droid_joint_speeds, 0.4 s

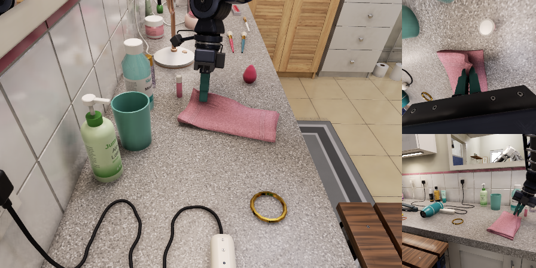R joints -24 51 39 87 -13 60 -20, 593 561 40, -34 5 -94, 93 -14 -34, 4. Camera -38 580 453, 76 -2 -65, 0 -100 3

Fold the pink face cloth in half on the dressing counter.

[0.00, 0.02, -0.01, 0.01, -0.01, -0.02, 0.00, 0.94]
